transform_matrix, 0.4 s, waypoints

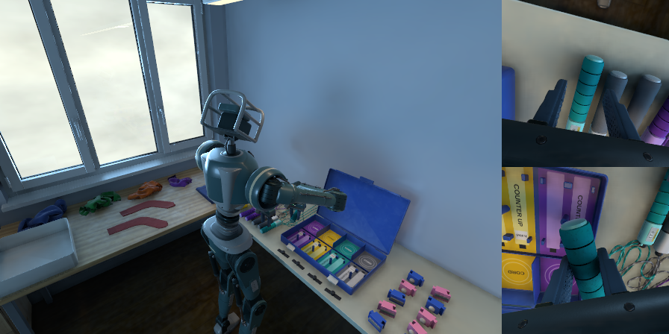R 395 -84 147, 8 3 -100, -36 93 0, 30. L 291 53 75, -1 1 -100, 2 100 1, 46. Base. Camera -556 -872 1064, 56 70 -44, 78 -63 -1
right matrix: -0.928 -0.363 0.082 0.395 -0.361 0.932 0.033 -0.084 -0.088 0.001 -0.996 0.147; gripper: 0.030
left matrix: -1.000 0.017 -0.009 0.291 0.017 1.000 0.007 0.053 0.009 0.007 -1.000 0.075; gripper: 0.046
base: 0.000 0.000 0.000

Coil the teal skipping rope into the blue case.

right matrix: -0.929 -0.360 0.083 0.394 -0.359 0.933 0.032 -0.084 -0.089 0.000 -0.996 0.148; gripper: 0.000
left matrix: -1.000 0.017 -0.009 0.294 0.017 1.000 0.007 0.058 0.009 0.006 -1.000 0.074
